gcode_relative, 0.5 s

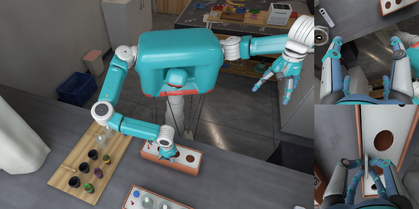R 422 -90 89, -5 6 -100, -34 94 7, 23, tips 0 -19 122, 17 0 122, 0 18 122, -18 0 123. L 389 302 501, 0 0 -100, 0 -100 0, 126, tips 0 73 123, 73 0 123, 0 -73 123, -73 0 123. Base. Camera 866 -138 967, -68 1 -73, 6 100 -4

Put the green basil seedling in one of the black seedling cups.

T1 G91 G1 X11.7 Y-36.5 Z27.9 A-0.2 B-0.3 C0.0 S58.9
T1 M100 (thumb) 0.0 -4.1 1.3
T1 M100 (index) 4.5 0.0 0.2
T1 M100 (middle) 0.0 4.6 0.1
T1 M100 (ring) -4.3 0.0 0.1
